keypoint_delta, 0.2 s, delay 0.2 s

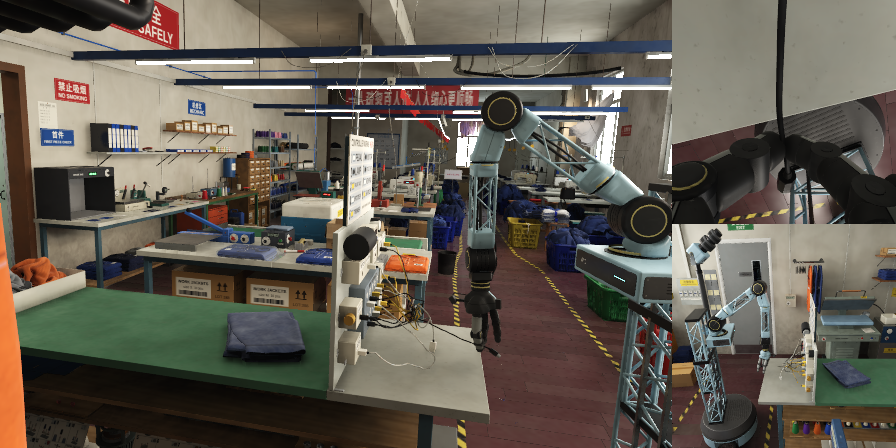R 489 611 1480, 6 99 -9, 54 4 84, 0, tips 0 -10 176, 30 95 176, 0 8 179, -30 94 176. Base. Camera 702, 0 15 99, 100 -3 0

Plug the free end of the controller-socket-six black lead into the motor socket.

R490491504503497488503498488t500517492i500500500m500472486r500500500 B500500500
